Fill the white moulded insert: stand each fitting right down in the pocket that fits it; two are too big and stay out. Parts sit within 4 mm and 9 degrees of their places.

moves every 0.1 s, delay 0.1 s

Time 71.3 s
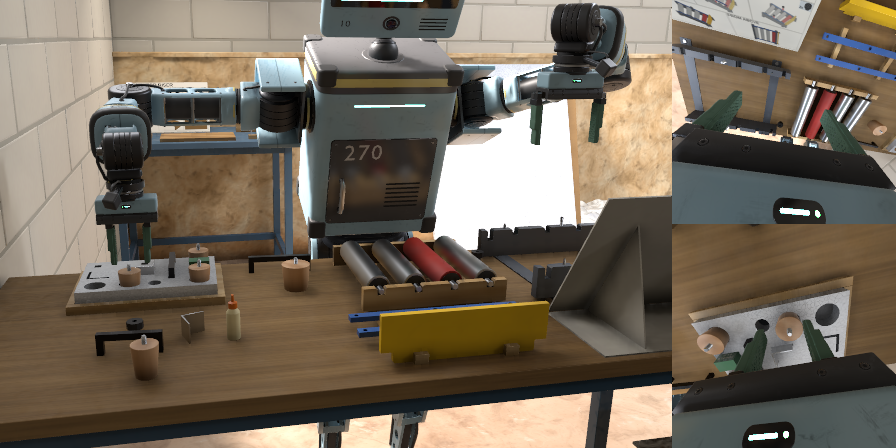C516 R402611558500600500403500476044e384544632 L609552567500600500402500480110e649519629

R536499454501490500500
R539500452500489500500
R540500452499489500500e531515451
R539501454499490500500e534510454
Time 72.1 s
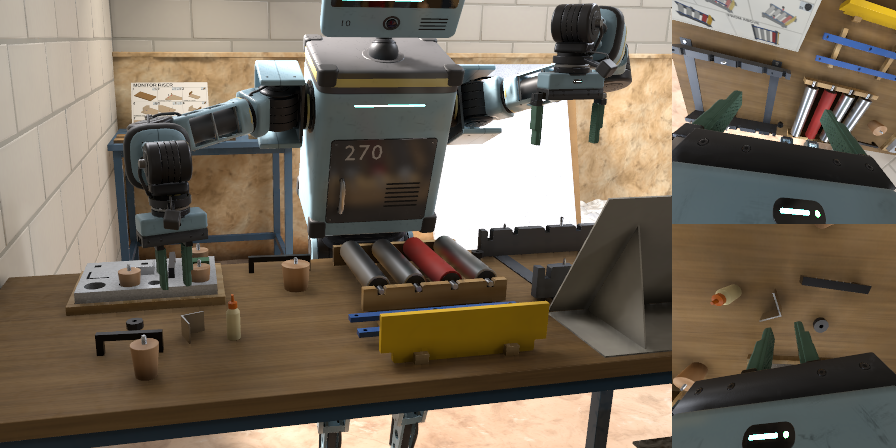C516 R432612522500600501412500452029e408558594 L609552567500600500402500480110e649519629

R503521495
R500514498
R500507500
hold
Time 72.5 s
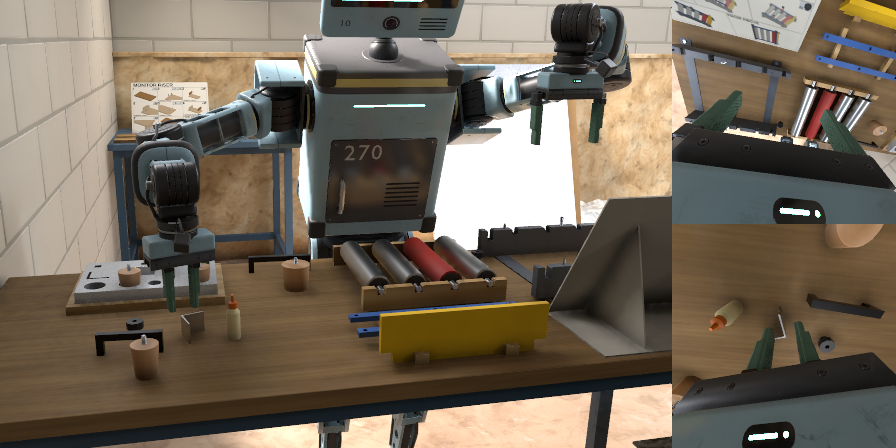C516 R434620518500600500414500449029e412561592 L609552567500600500402500480110e649519629

hold
hold
hold
R502510499
R504520499500499500500
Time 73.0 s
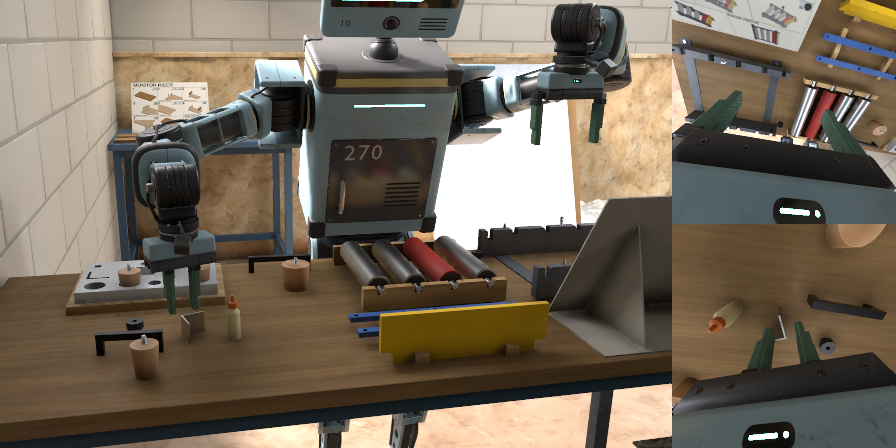C516 R435620518500600500414500449029e412561592 L609552567500600500402500480110e649519629

R503521499
R501516499
R500509500
hold
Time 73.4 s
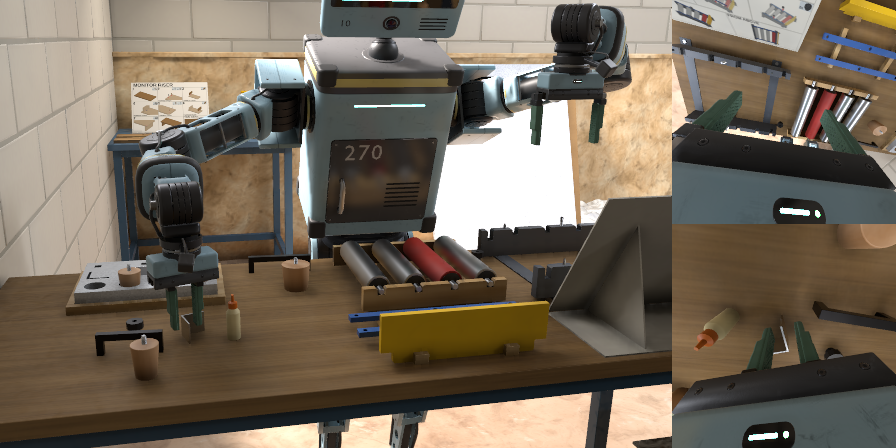C516 R436628518500600500414500449029e414564591 L609552567500600500402500480110e649519629

hold
R500500500500500500471
hold
hold
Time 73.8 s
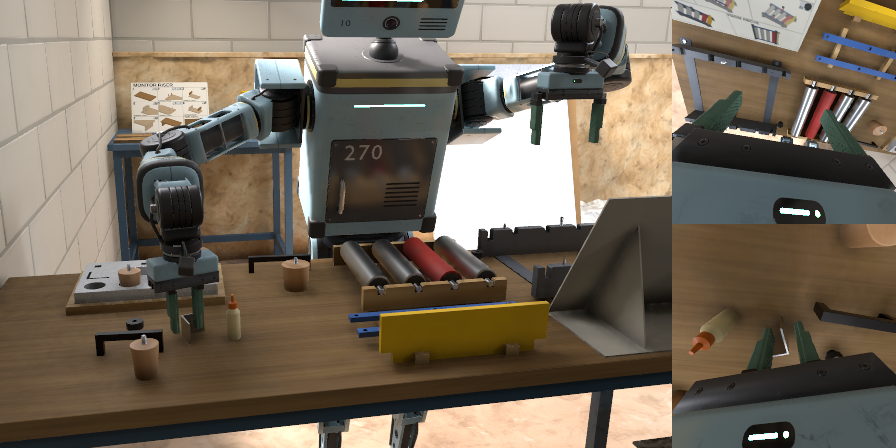C516 R436629518500600500414500448027e414565591 L609552567500600500402500480110e649519629

hold
hold
hold
R500489500
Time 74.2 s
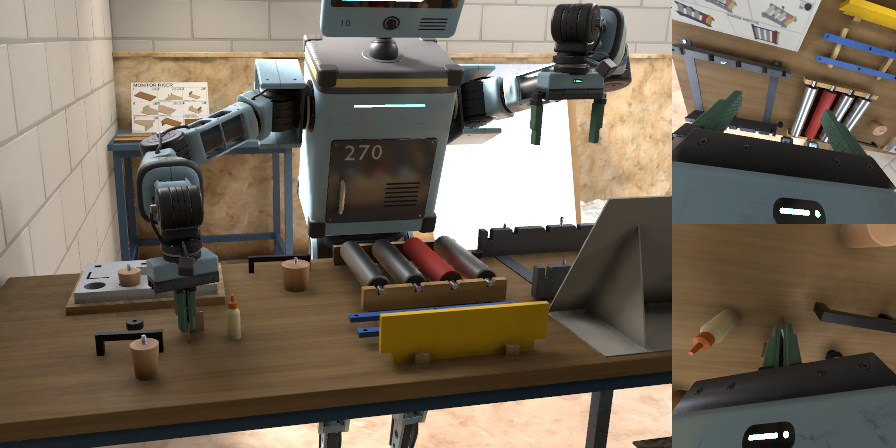C516 R436629518500600500414500448002e414565591 L609552567500600500402500480110e649519629

R499477501
R495462505500497500500
R489454511500494500500e483479509
R478455521500487500500
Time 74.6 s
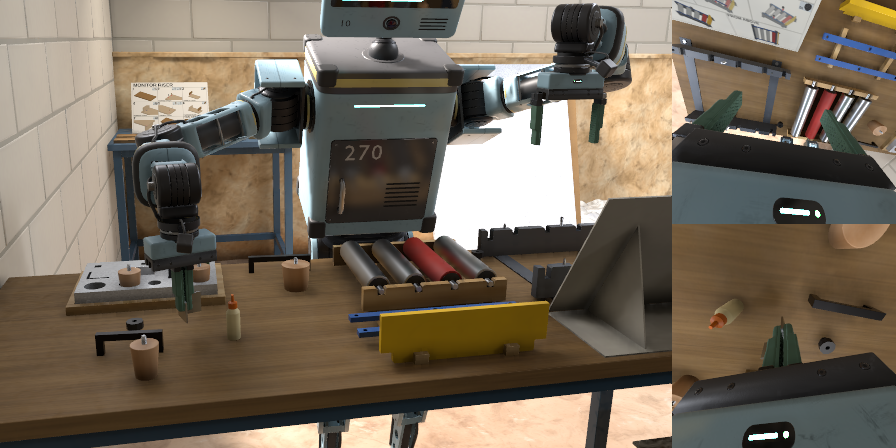C516 R434617519500600500416500446002e411561592 L609552567500600500402500480110e649519629

R467464532501479500500
R459477540501473500500
R454489544500468500500
R453497545500465499500
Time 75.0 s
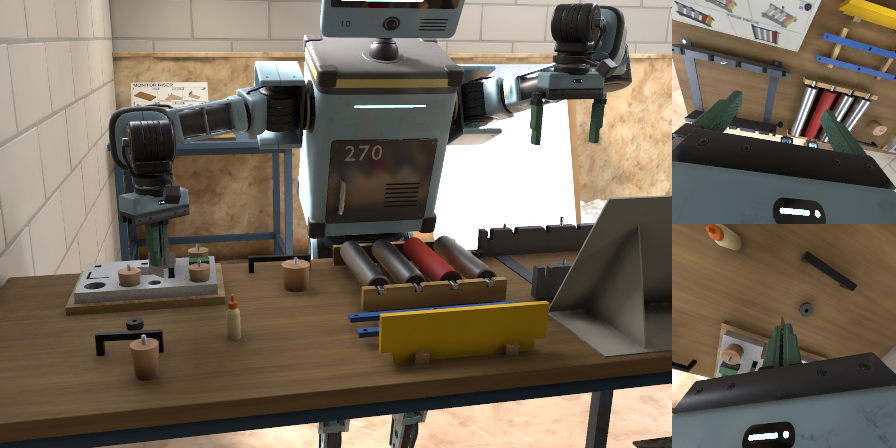C516 R419603533499600500438499421002e398553604 L609552567500600500402500480110e649519629

R452499546501464499500
R453501546501465500500
R453502545500467500500
R456507542500471500500
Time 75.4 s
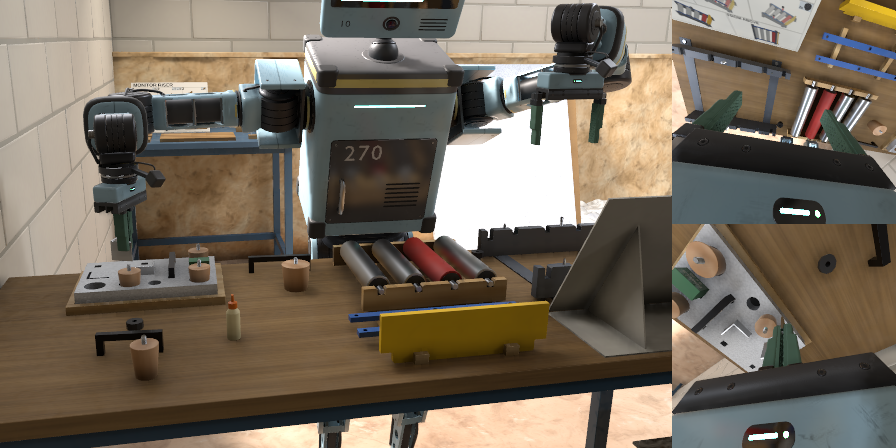C516 R398603553500600500487500401002e386546627 L609552567500600500402500480110e649519629

R460514538500475500500
R470522529500482500500e496491525
R481526518500490500500
R491523507
